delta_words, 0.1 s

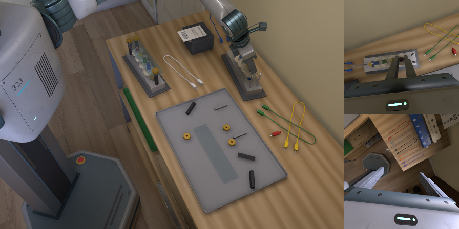R -312 562 39, 0 100 0, -26 0 -97, 128. L 298 902 894, 41 91 10, 24 0 -97, 20. Base. Camera 1789, -2 80 59, 100 2 0

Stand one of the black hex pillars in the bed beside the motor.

R right 0 tipaway 0 L left 1 up 33 near 6 cw 1 B500500500
